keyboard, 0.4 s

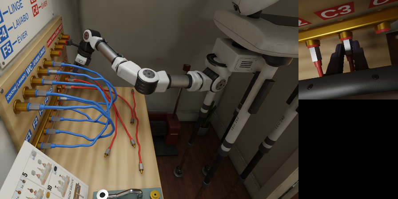R -336 542 899, -46 89 -7, -12 1 99, 18. Camera 709, 7 60 80, 99 -12 0

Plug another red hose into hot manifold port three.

> a2 z11
